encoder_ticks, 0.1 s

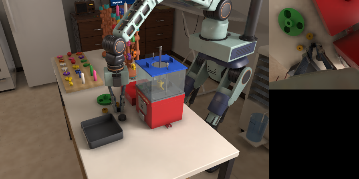R joints 1 63 11 64 -12 54 -54, 667 58 23, 1 0 -100, -91 41 -1, 15. Torso joints 308. Base. Camera 1033 771 578, -46 -73 -51, -84 55 -3
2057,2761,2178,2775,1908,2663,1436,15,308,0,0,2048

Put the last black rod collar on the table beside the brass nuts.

2057,2760,2178,2777,1908,2662,1436,30,308,0,0,2048
